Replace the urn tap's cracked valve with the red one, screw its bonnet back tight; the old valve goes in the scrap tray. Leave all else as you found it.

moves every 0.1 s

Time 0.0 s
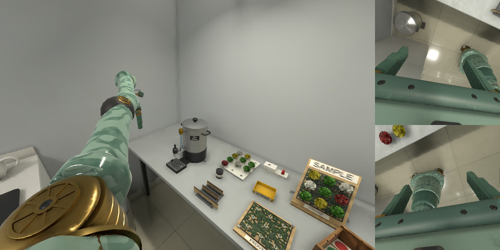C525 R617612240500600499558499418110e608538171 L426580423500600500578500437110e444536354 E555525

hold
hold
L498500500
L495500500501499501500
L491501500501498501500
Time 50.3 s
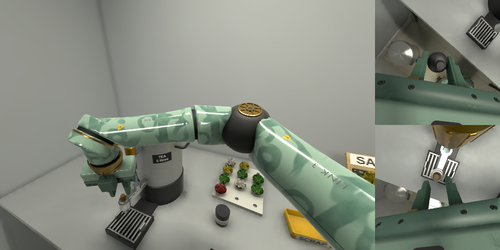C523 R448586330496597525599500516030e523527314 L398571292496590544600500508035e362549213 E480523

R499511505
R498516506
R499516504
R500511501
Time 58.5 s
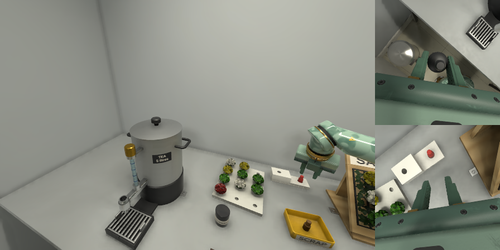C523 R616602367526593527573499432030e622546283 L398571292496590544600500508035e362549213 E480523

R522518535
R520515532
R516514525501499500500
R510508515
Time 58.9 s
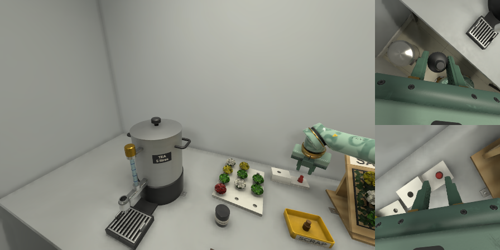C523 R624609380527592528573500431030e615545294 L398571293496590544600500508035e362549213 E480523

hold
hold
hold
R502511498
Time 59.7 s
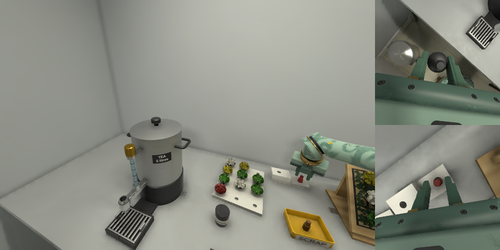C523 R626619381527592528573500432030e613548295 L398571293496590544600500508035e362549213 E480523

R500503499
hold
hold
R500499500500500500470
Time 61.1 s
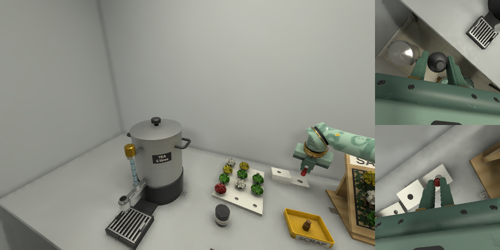C523 R625606379527592529573500432012e616545292 L398571293496590544600500508035e362549213 E480523

R481453482
R470455478500498500500
R460463477499496500500
R450476478499494500500
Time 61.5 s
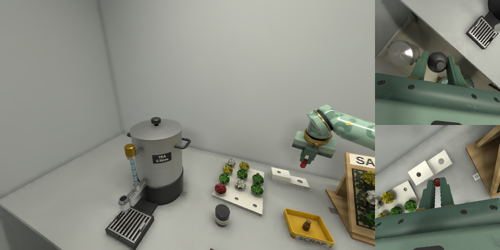C523 R614590372526592530575501434012e620543286 L398571293496590544600500508035e362550213 E480523

R443487479499492500500
R440492480499491500500
R439493480499490500500
R439494480499490500500e492491512
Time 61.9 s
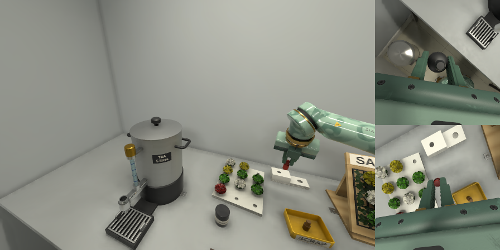C523 R586585362522592533584500445012e619542287 L398571293496590544600500508035e362550213 E480523

R439494480499490501500e489488514 Le500503500
R438494479499490501500e486487518
R438495479500490501500e482488521
R438495480500490501500
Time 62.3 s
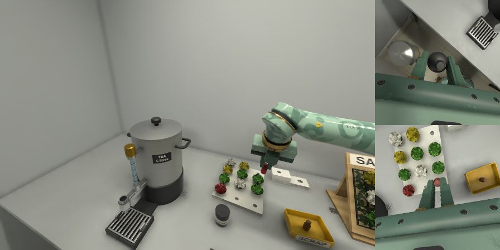C523 R561582354517592536590500457012e614537294 L398571293496590544600500508035e363550213 E480523

R439494480499490501500
R439494479499490500500
R438494479499490500500
R438494479499490501500
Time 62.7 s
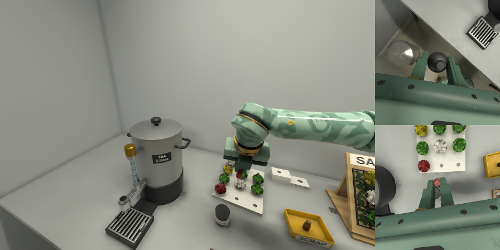C523 R536580346512592537595499470012e601531305 L398571293496590544600500508035e363550213 E480523

R438494479500490501500
R439495479500490501500
R439494479500490501500
R438494479499490501500
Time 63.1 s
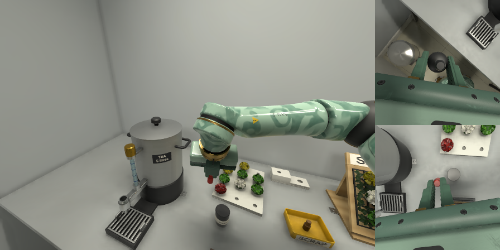C523 R511577338507592539599500484012e582526315 L398571293496590544600500508035e363550213 E480523

R438495479499490500500
R438495479499490500500
R439494478500490501500
R439494478500490501500
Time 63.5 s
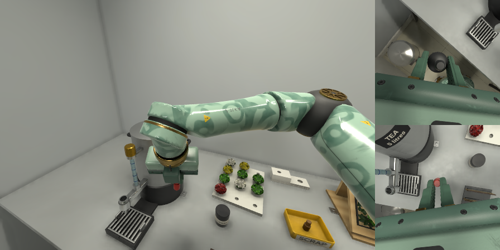C523 R486574329502592539600499497012e559521319 L398571293496590544600500508035e363550213 E480523

R438494478500490501500e444499498
R438494479500490501500
R439495480500490501500
R444498488500491501500
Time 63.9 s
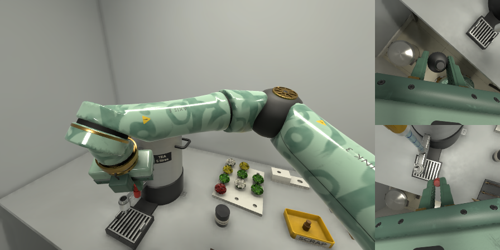C523 R460572322497592539599499511012e536520316 L398571293496590544600500508035e363550214 E480523

R451502499500492501500
R466509515
R482515527
R492517527500499501500
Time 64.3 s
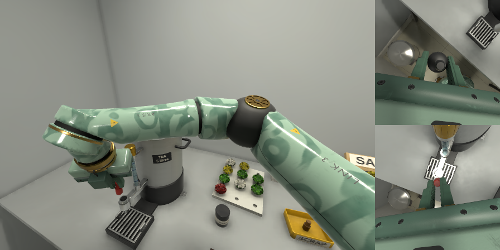C523 R449577329495592538599499516012e524523313 L398571293496590544600500508035e363550213 E480523

R496516519
R498510509
hold
hold
hold
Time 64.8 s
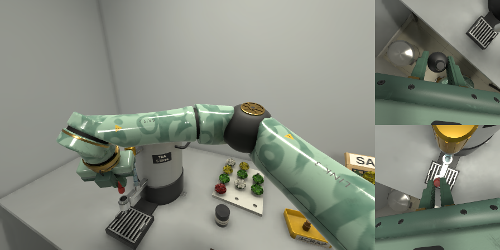C523 R448580333494592539599500517012e523527314 L398571293496590544600500508035e363550213 E480523

R500508499e500508502
R500516499e499513503
R500517500e500513503
R500513500
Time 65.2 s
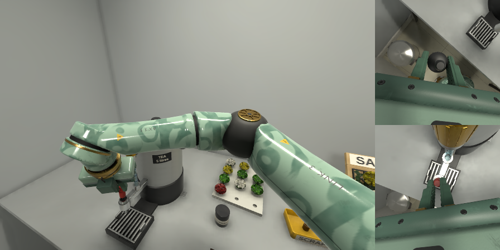C523 R448585333494592539599500517012e523531315 L398571293496590544600500508035e363550213 E480523

R500512499
R500513499
R500515500
R500514500
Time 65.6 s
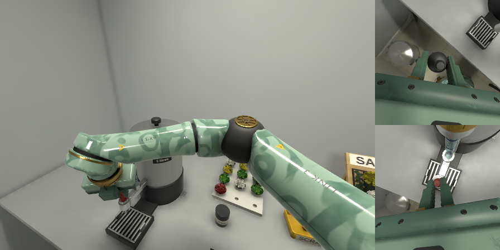C523 R447591333494592538599500517012e523534315 L398571293496590544600500508035e363550213 E480523

R501508500
R501503500
hold
hold
R500500500500500500516
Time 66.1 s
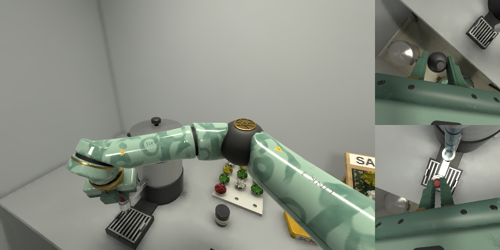C523 R448593333494592539599500517012e523535316 L398571293496590544600500508035e363550214 E480523

hold
hold
hold
hold
hold
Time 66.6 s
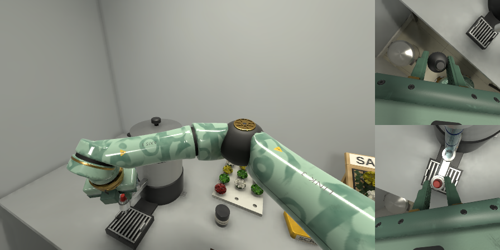C523 R447593333494592539599500517028e523536316 L398571293496590544600500508035e363550213 E480523

R501492498 L506500504
R503480495 L516502512500499500500
R510473484 L528505521500497500500
R520474467 L539507530501496500500
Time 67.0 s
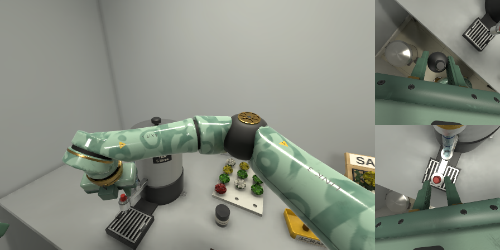C523 R449587330494592539599500517028e525531316 L404573297496590543599500510035e364551222 E480523

R534479465499500500503 L546507534501496501500
R549484479498499500500e542489510 L548507536501495501500
R559488497497499499500e556495512 L548508537501495500500
R563491510497499499500e563498509 L548509538501496500500
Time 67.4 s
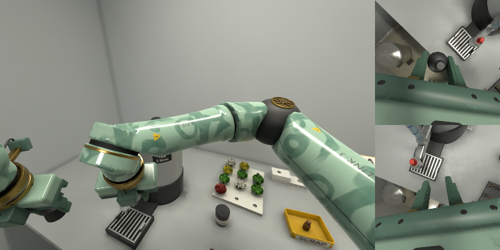C523 R467579321493593537598501518031e541525319 L424576312492590543598500517035e374550246 E480523

R563493516497498498503 L543509535501491500500
R563493517497498498500 L535509530501483500500
R562493518496498499500 L529509527501477500500
R562493518496499499500 L525510526501474500500
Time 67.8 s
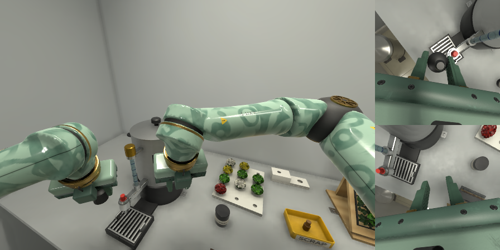C523 R493577328492594533598501521034e569525318 L439581326483590540592501538035e390546264 E480523

R563493518497499498504 L521511522501473499500
R563493518497498498500 L515512516501473499500e534492521
R562493518497498499500 L508512509501473500500e529494516
R562493518497499499500 L503513503501472500500
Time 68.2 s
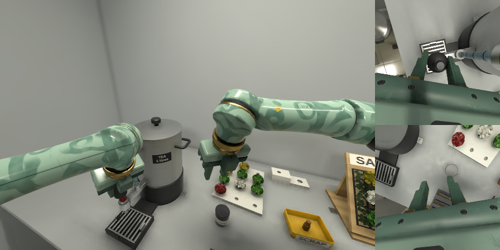C523 R519574335492596528597501524038e594528309 L446586333469590531571500571035e405542273 E480523

R556494516498499498500 L500511500501476500500
R545494513498499498500 L499508498500482500500
R529496508499499499503 L499505498500488500500
R513498503
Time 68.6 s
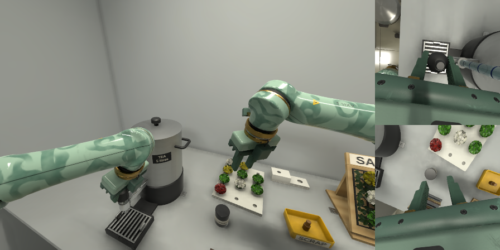C523 R537572341493597525597501526041e607531300 L446590333461590521548500588035e410539276 E480523

hold
R500500500
hold
hold
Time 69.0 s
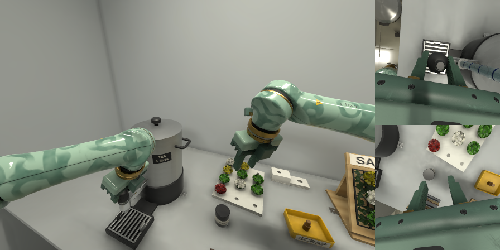C523 R538572341493597525597500526041e608531299 L446590333461590521547500588035e411539276 E480523

hold
L500500500
L500501500
L500503499
L500503499
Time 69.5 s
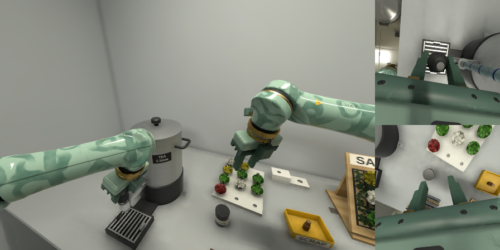C523 R538572341493597525597500525041e607531299 L446591333461590521547500588035e411540276 E480523

L499503499
L500503500
hold
L500502499
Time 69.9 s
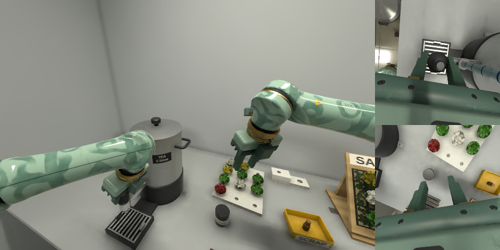C523 R538572341493597525597500525041e607531300 L446592333461590521547500588035e411541276 E480523

hold
hold
L500501500500519500500
L502501500499540500500e472528488
L503501500499553500500
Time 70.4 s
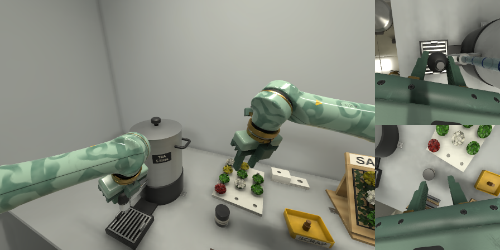C523 R538572341493597525597500525041e607531299 L446592333468590531569500572035e405546274 E480523

L503501499499558500500
R501499499 L504501498499561500500
L504502497499562500500
L504502497498562500500
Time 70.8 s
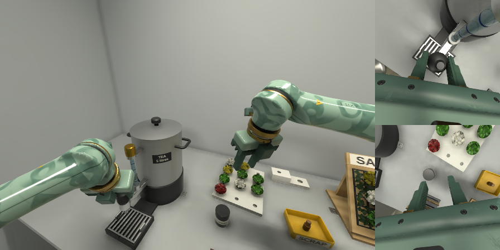C523 R538572341493597525597500525041e608531299 L447592334503589545600500494035e392561264 E480523

L504502496498562501500
L503502496499562501500
L503502495499562500500e509510504
L502502495500562500500e518504513
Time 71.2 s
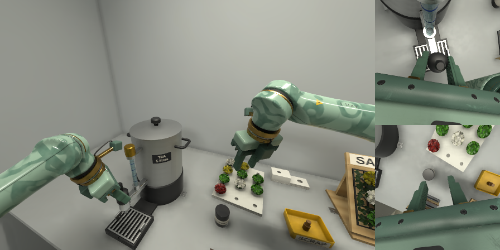C523 R538572341493597525597500525041e608531299 L448592333536590526558500419035e392567262 E480523

L502501496500561500500e525495520
L501501496500556500500e529489523
L500501497500548500500
L500501498500530500500
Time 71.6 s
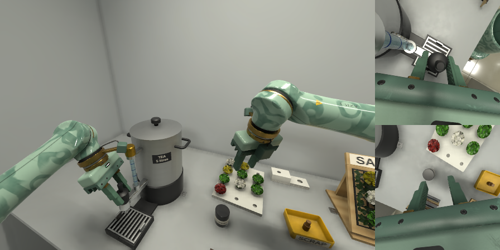C523 R538572341493597525597500525041e607531299 L449592332543590492482500402035e403563270 E480523

hold
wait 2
L500499500
hold
hold
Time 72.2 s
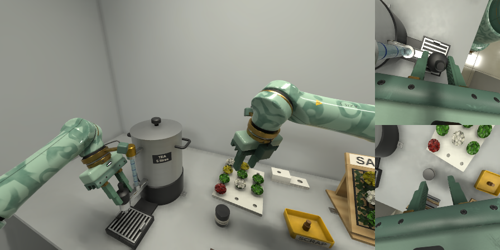C523 R538572341493597525597500525041e608531299 L449592332542590488472500404035e405562272 E480523

hold
L500500500500500500511
L500500500500496500500
L500500500500480500500
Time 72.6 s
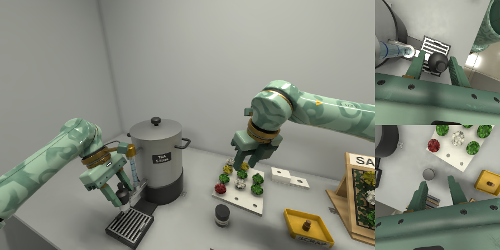C523 R538572341493597525597500525041e607531299 L449592332543590490478500403046e404562271 E480523

L500500500501463500500
L499500501501450500500
L499500501500442500500
L499499501500439500500e480504483
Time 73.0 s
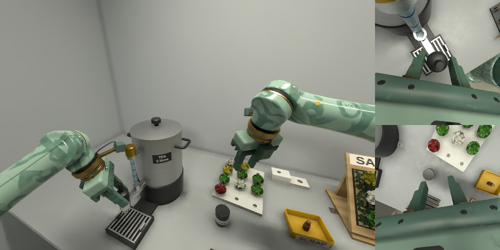C523 R538572341493597525597500525041e608531299 L449593333537590522550500414046e393566263 E480523

L498499501501439499500
L498499502501439499500
L497499501500439500500
L497499501500439500500
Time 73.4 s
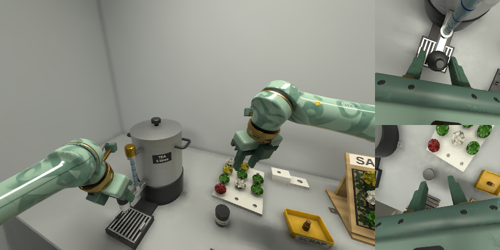C523 R538572341493597525597500525041e608531299 L448593333507590543599501484046e391562262 E480523

L497499500500438500500
L497499499500438500500e529468525
L497498499501439500500
L497498499501444500500
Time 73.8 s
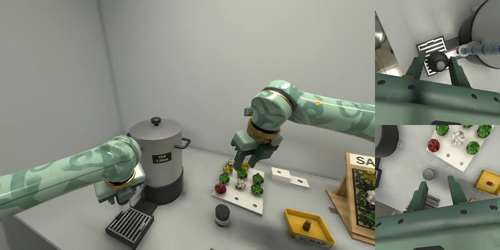C523 R538572341493597525597500525041e608531299 L446593333471590533575500566046e402549272 E480523

L498497498501452500478
L499498498501471500500
L500498499500492500500
L501499500500517500500
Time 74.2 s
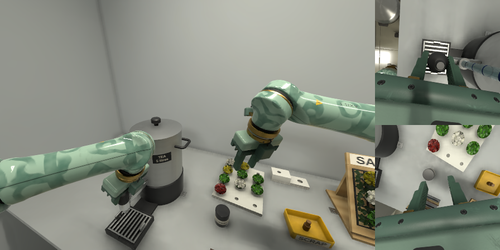C523 R538572341493597525597500525041e608531299 L446592333462590522551500586035e410541276 E480523

L502499500500538499500e473526488
L503500500499552499500
L504500499499558500500
L504500498499561500500
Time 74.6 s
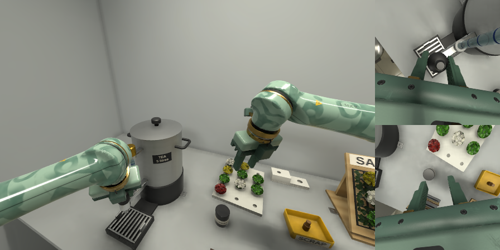C523 R538572341493597525597500525041e608531299 L447593334488590543596500528035e398554269 E480523

L504500497499562500500
L504500497499562500500
L504500496499562500500e492522488
L503500495499562500500e501516496
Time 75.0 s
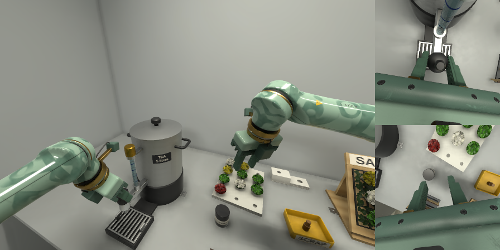C523 R538572341493597525597500525041e608531299 L448592334525590536582500443035e390565261 E480523

L503500495499562501500e509508505
L502500495499562500500e517500514
L502500495500561500500e524494520
L501500496500556500500e529489523
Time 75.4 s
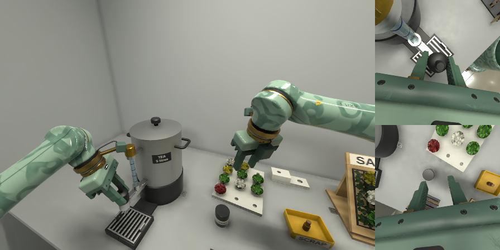C523 R538572341493597525597500525041e608531299 L449593332543590503507500400035e397566265 E480523

L501500497500548500500
L500500498500529499500
L500500499501511499500
hold
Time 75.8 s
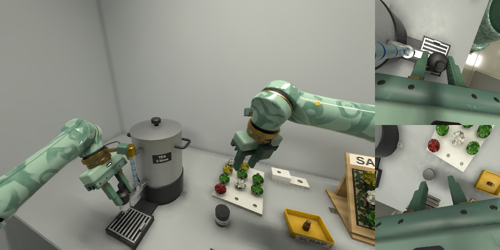C523 R538572341493597525597500525041e607531299 L449593332542590488472500404035e405562272 E480523

hold
L500500499500499500511
L500500499500496500500
L500500500501480500500
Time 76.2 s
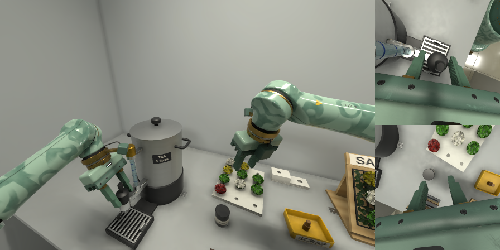C523 R538572341493597525597500525041e608531299 L449593332542590488474499403046e404562271 E480523

L500499501501463500500
L500499501501449500500
L499499502500442499500
L499499502501440499500e479504483
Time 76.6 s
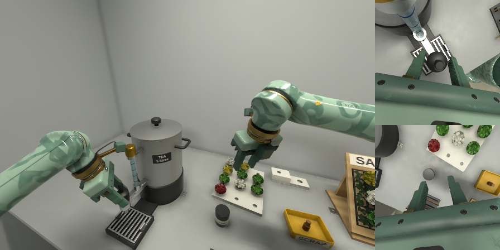C523 R538572341493597525597500525041e608531299 L448593333537590522550500414046e393566263 E480523

L498500501500439499500
L498499501500439499500
L497498501500439500500e505483508
L497499501500439500500
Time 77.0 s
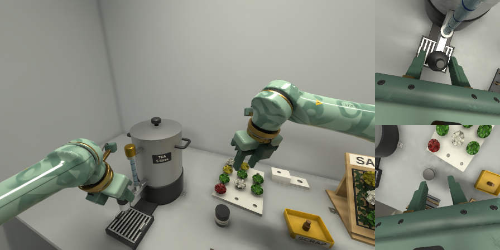C523 R538572341493597525597500525041e608531299 L448593334507590543599500484046e391563262 E480523

L498499500501438500500
L497499500501438500500
L497498499500439500500
L497498498500444500500
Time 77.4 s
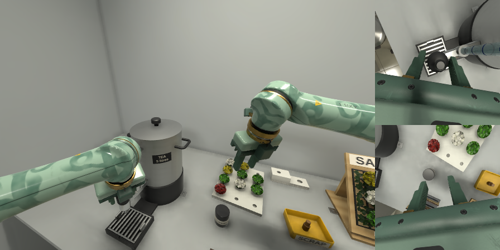C523 R538572341493597525597500525041e607531299 L446593334471590533575500566046e402549272 E480523

L498498498501452500478
L499498499501471500500
L500498499500492500500
L501499500500517500500
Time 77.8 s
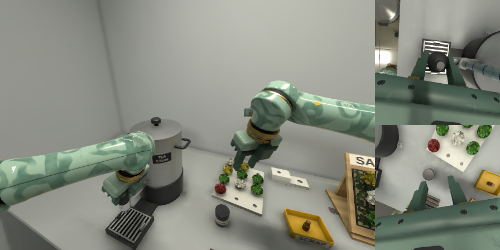C523 R538572341493597525597500525041e607531299 L446593333462590522551500586035e411541276 E480523

L502499500500538500500e472526488
L502499500500552500500
L503500500499558500500
L504500499499561500500
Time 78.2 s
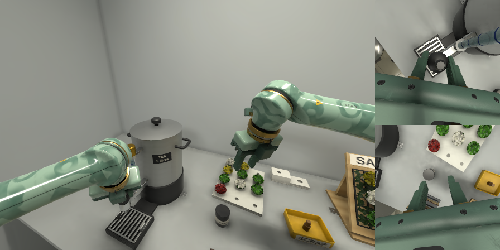C523 R538572341493597525597500525041e608531299 L447593334488590543596500528035e398554269 E480523

L504500498499562500500
L504500497499562500500
L504500496499562500500
L504500496499562500500e501516496
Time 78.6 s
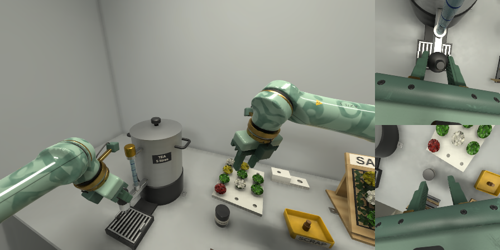C523 R538572341493597525597500525041e608531299 L448593334525590537582500443035e390565261 E480523

L503500495499562501500e510510505
L503500495499562500500e518502514
L502500496500561500500
L502500496500556500500
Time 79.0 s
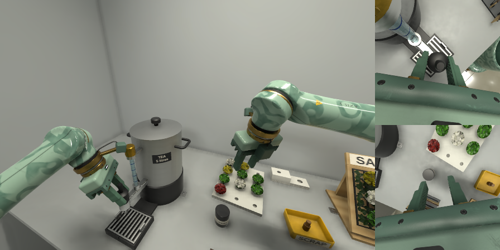C523 R538572341493597525597500525041e608531299 L449593332543590503508500400035e396566265 E480523

L501500497500548499500
L501500498500530499500
hold
hold
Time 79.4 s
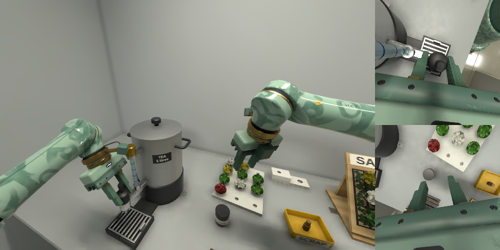C523 R538572341493597525597500525041e608531299 L449593332542590488473500404035e405562272 E480523

hold
L500500499500500500511
L500500499500496500500
L501500500500480500500
L500499501501463500500
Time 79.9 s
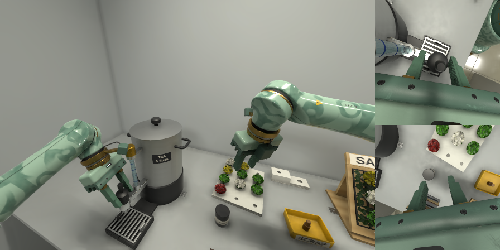C523 R538572341493597525597500525041e607531299 L449593332543590493484500401046e402563270 E480523

L499499501501450500500
L498499501500442499500e474511477
L499500502500439499500
L499500502500439500500
